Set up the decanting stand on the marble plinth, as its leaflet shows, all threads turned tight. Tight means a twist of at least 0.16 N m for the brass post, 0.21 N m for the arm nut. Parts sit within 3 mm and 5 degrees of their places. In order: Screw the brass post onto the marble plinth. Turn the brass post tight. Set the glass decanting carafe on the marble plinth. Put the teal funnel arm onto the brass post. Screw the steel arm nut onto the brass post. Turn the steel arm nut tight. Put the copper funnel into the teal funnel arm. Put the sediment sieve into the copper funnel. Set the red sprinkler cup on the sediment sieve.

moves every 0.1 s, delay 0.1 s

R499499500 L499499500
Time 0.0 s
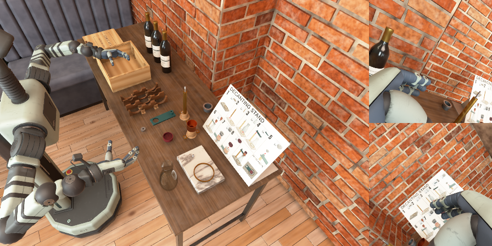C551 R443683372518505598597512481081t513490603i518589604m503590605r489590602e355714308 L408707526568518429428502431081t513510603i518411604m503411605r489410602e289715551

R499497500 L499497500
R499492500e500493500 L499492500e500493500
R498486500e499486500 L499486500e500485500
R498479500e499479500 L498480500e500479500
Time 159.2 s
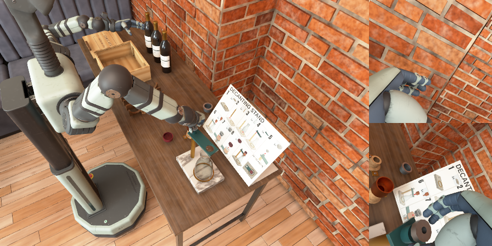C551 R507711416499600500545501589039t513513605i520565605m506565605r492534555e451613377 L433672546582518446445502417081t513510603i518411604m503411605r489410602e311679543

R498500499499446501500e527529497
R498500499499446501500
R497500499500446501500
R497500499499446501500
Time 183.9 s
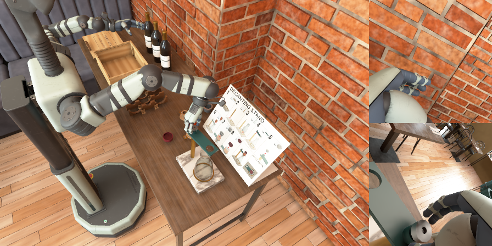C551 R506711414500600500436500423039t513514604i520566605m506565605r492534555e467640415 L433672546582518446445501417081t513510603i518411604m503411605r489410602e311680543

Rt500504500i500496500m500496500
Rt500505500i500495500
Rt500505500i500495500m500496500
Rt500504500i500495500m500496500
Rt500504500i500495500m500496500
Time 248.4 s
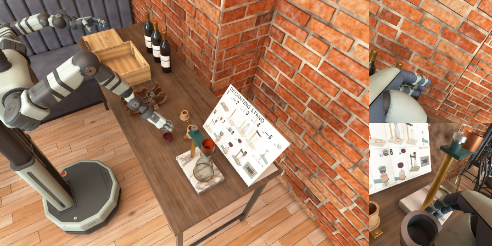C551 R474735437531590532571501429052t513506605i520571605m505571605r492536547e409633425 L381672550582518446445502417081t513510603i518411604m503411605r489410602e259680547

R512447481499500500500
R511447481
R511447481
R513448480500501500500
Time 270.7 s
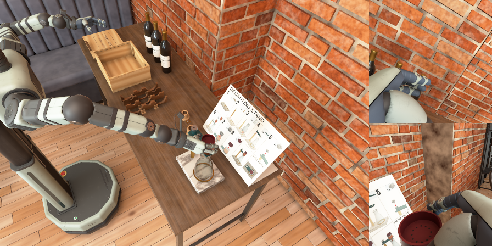C551 R520706392557561556571498429078t513493604i520582606m505585605r492533555e417638374 L381672550582518446445502417081t513510603i518411604m503411605r489410602e259680547

R493493494i500504499
R485486487
R475479479
R462483478e474474477
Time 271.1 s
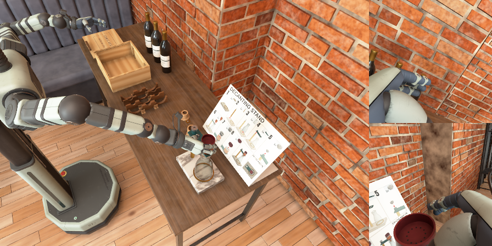C551 R517704390557561556571498429079t513493604i520584606m505585605r492534555e414635371 L381673550582518446445501417081t513510603i518411604m503411605r489410602e259680547

R447498487
R441511495501501501500
R446515500
R458513501e488488499
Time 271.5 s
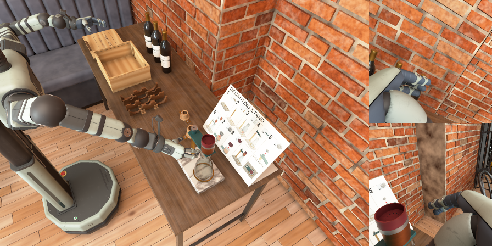C551 R498701384557560556570499429079t513493604i520586606m505585605r492534555e403625361 L381672550582518446445502417081t513510603i518411604m503411605r489410602e259680547

R472509501e496488511
R485504500e500491512
R493501500e501496506
Re501499502
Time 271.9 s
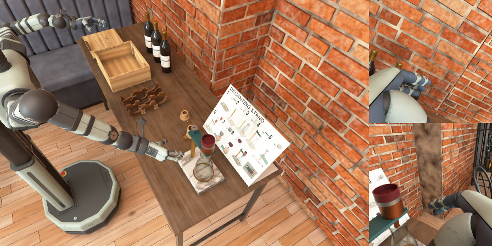C551 R485705385557560556570500429079t513493604i520586606m505585605r492534555e399620363 L381672550582518446445501417081t513510603i518411604m503411605r489410602e259679547

R499500499
hold
R503500500t500502500i500499500m500498500
R509499500501499500500t500504501i499500500
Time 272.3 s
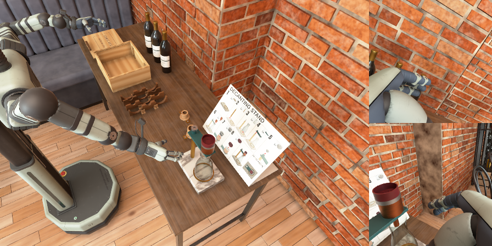C551 R485705385557560556570500429079t513493604i520585606m505585605r492534555e400621363 L381672550582518446445502417081t513510603i518411604m503411605r489410602e259679547

R521500500t500508501i500498500m500496500r500500498
R535501500501499499500t500499500i500499500m500499500r499500500
R545502500t500501500m500499500
R548501500501500498500t500496499m500501500r500500501
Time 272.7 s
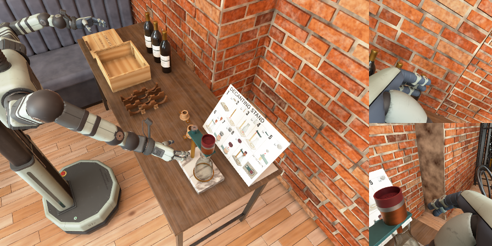C551 R493706385557559557571500430072t513499605i520583606m505582605r492534554e404624364 L381672550582518446445502417081t513510603i518411604m503411605r489410602e259679547

R540501500502500498500
R527500500
R514498500m500501500
hold
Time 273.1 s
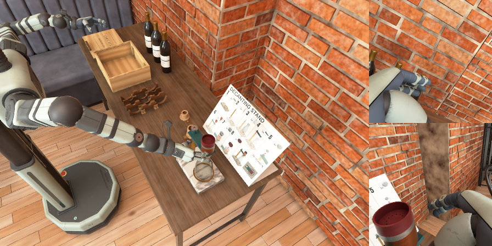C551 R511707385557557559571501430076t513495605i520584606m505583605r492534555e412633368 L381673550582518446445501417081t513510603i518411604m503411605r489410602e259679547

R499499499
hold
hold
hold
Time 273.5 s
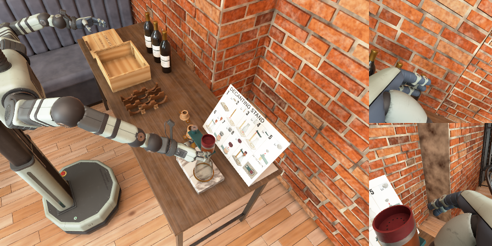C551 R512707385558557558571500430076t513495605i520584606m505584605r492534555e412634368 L381672550582518446445502417081t513510603i518411604m503411605r489410602e259679547

R502502503
R504505506
R508509511
R511512514
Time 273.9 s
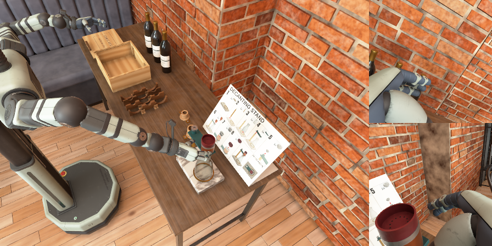C551 R513708387558557558571500430076t513495605i520584606m505584605r492534555e414635369 L381672550582518446445502417081t513510603i518411604m503411605r489410602e259679547

R512512514
R509510510
R506507507
R504504505
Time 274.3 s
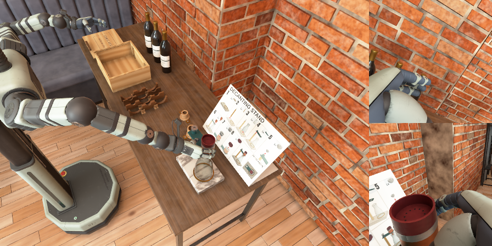C551 R519714392558557558571500430076t513495604i520584606m505584605r492534555e418642375 L381673550582518446445501417081t513510603i518411604m503411605r489410602e259679547

R502501503
R500500501
hold
hold
Rt500502500m500499500
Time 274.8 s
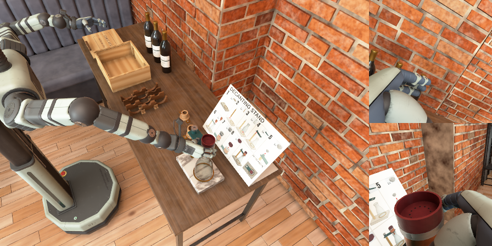C551 R519714393558557558571500430076t513495605i520584606m505584605r492534555e419643376 L381672550582518446445502417081t513510603i518411604m503411605r489410602e259679547

Rt500505500i500496500m500495500
hold
Rt500504500m500495500
Rt500504500i500497500m500495500
Rt500505500i500497500m500495500
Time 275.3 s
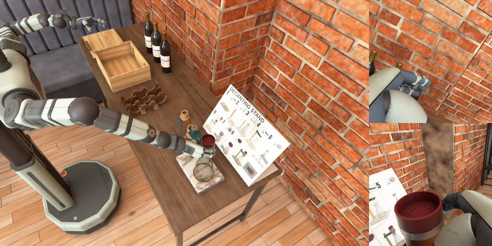C551 R519714393558557558571500430066t513500605i520580606m505578605r492534555e419643376 L381672550582518446445502417081t513510603i518411604m503411605r489410602e259679547

Ri500497500m500495500
Rt500504500i500497500m500500499
Rt500504500i500497500m500501500
Rt500504500i500497500m500501500
Rt500504500i500502500
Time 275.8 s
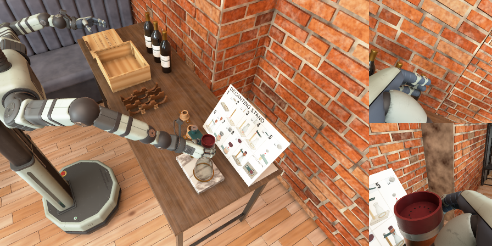C551 R519715393558557558571500429057t513506605i520575606m505576605r492534555e419643376 L381672550582518446445502417081t513510603i518411604m503411605r489410602e259679547

Rt500504500
Rt500504500
Rt500504500i500502500
Rt500499500
Rt500505500i500498500m500497500
Rt500510499i500495500m500494500r500500498
Rt501514498i500493500m500492499
Rr500500497
Rt501514498i500494500m500491499
Rr500500498
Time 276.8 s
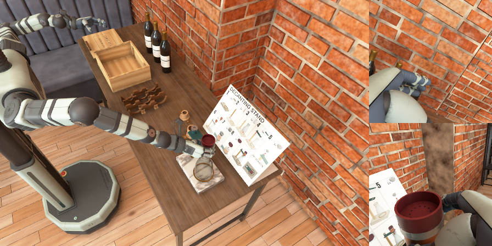C551 R519715393558557558571500430051t513512604i520575606m505575605r492534553e419643376 L381672550582518446445502417081t513510603i518411604m503411605r489410602e259679547

Rr500500498
Rr500500498
hold
Rr500500498
hold
R498499499
R498499498r500501499
R497499498
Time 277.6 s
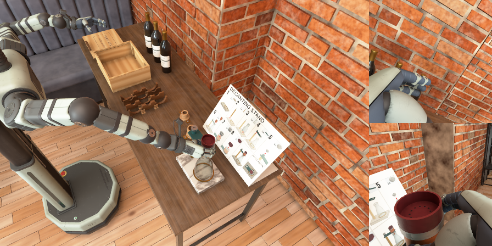C551 R519715393558557558571500430051t513512605i520575606m505575605r492534549e419643376 L381672550582518446445502417081t513510603i518411604m503411605r489410602e259679547

R497499498
hold
Ri499494500r500501499
R499499499
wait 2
